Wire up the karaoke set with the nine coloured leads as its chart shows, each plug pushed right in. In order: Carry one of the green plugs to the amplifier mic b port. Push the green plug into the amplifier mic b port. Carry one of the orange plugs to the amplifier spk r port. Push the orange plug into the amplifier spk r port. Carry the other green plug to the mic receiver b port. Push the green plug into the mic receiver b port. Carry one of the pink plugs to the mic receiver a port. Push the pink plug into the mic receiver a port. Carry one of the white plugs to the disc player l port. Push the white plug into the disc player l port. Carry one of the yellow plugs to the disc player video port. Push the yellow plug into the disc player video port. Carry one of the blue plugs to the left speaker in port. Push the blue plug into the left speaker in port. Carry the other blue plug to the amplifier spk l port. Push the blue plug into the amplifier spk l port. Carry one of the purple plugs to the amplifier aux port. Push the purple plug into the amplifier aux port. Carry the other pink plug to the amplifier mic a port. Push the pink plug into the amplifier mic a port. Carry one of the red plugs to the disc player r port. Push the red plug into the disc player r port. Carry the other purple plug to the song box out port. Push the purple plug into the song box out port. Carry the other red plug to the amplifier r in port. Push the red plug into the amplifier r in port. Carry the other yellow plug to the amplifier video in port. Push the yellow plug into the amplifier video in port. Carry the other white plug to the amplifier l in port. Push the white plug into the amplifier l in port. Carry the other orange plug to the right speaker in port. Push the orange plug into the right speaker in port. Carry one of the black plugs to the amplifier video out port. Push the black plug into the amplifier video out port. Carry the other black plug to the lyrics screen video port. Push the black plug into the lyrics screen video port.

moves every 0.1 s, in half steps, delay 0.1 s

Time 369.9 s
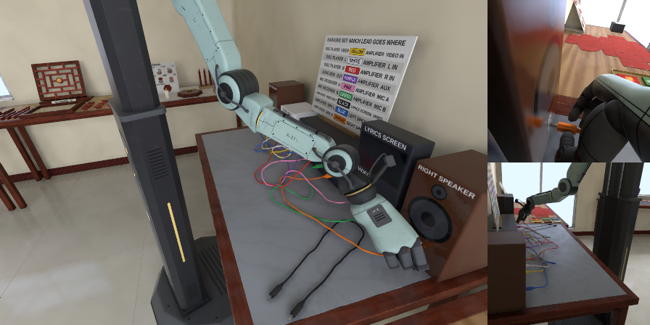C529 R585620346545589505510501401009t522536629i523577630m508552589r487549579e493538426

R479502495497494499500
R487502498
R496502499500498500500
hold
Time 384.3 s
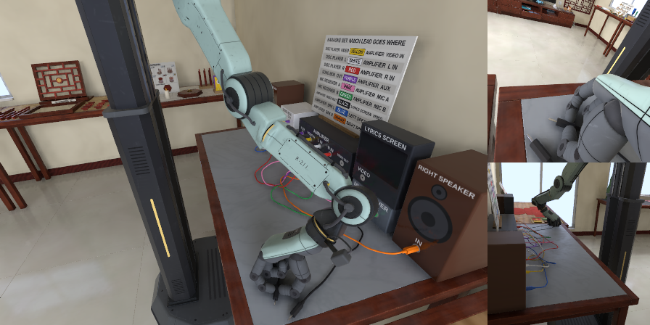C529 R510629332488596473409501541000t523545626i530569629m508554576r487550568e500537399

hold
R499506503
hold
hold
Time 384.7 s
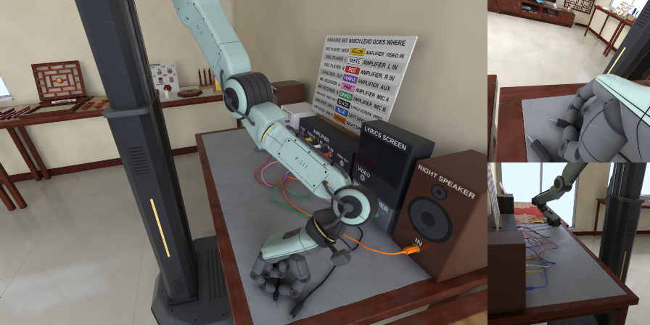C529 R510629332489596473409501541000t522545627i528568629m508554576r487552568e500537399

R501488502t504516492i500483490
R502476506501498502500
R504464511498492501500t504515492i500485491r500500499
R506456517498488501500t505516491i501484490
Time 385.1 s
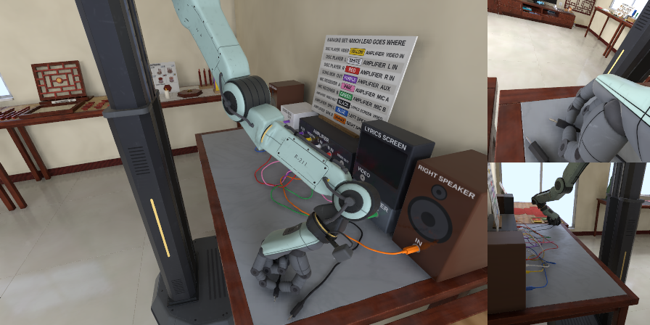C529 R511627332488596473409500541000t522545627i527568630m508554576r487552568e498539401

R509458526499482498500
R511464532499476498500
R514468540499470498500
R519470548499464498500
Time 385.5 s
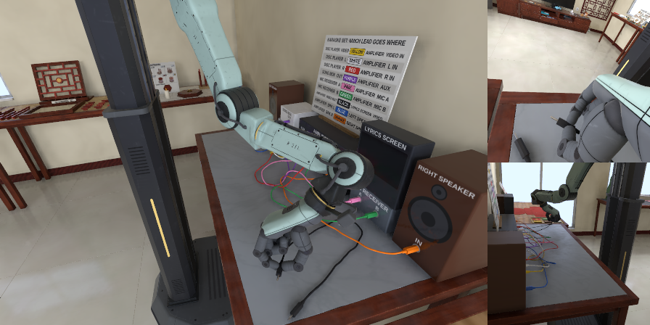C529 R513617339495596471403502525000t523545627i525568629m508554576r487552567e492548413

R520474557499458496500
R522474562499452496500
R526474567501448496500
R528476573501444496500
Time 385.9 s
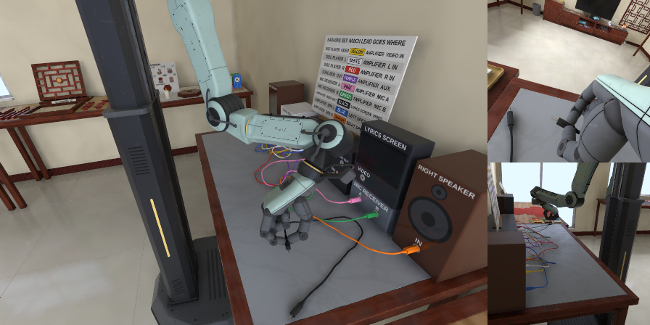C529 R519610352507596471401505491000t523545627i525568629m508554576r487552567e482556430

R528478573501442496500
R530478574502442495500
R530478574504442494500
R530478572504442494500
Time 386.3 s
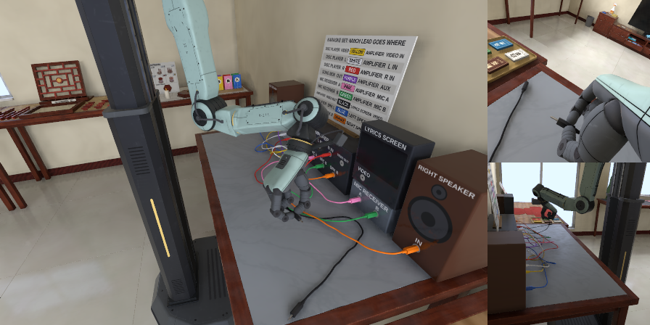C529 R526605368522595479414509450000t523545627i525568629m508554576r487552567e468560445

R530476572504442494500
R530476572504442494500
R531476572507442495500
R532474574507442495500
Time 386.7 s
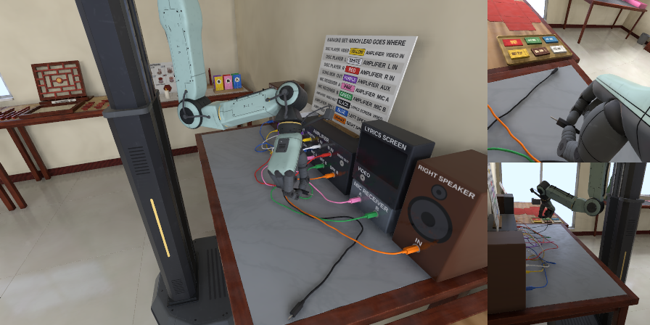C529 R533600385531595494444513418000t523545627i525568629m508554576r487552567e455560453

R532474574507442495500
R531476572508442497500
R533478571508444497500
R537488570508446497500
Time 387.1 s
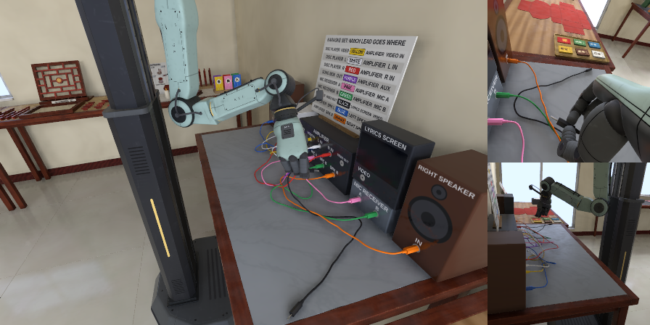C529 R539595400531595510479517404000t523545627i525568629m508554576r487552567e447560456

R540502565506450498500
R539520550504464499500
R535534534504478501500
R528536520504488499500
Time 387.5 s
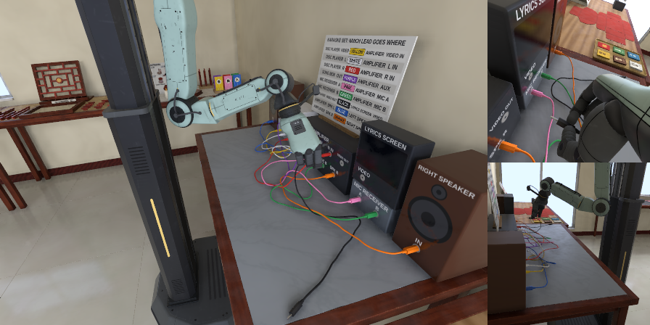C529 R548596415525594524515520403000t523545627i525568629m508554576r487552567e445559455

R520532510501494497500
R510520505502498499500
hold
Rt503515493i503485491
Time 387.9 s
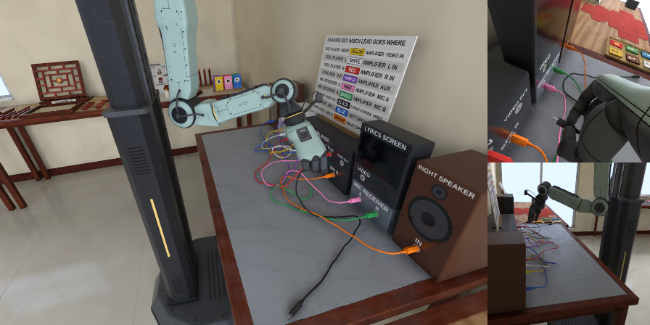C529 R552602417524593526520522404000t523545627i525568629m508554576r487552567e447560454

Rt502510495i502489493m500501499
Rt502506498i501493496m500501498r499501499
Rt502505498i501494496
Rm500499500
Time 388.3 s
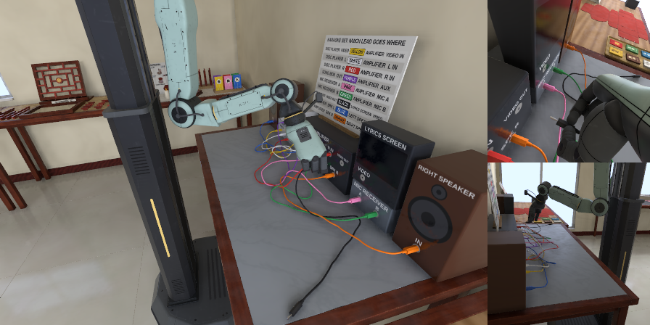C529 R551602417524593526519522404000t523544628i525568630m508555575r486552566e447560454

Rr500500501
R509502501500496500500
R518504504500494500500
R521504505500494500500
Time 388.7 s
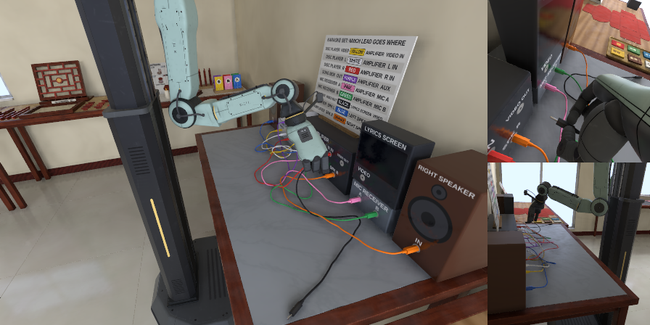C529 R553602417524593527521522405000t524544628i525568629m508554575r486552567e447560454

R521506505500492500500
R523504505500492500500
R523504505500492500500
R522504507500494500500
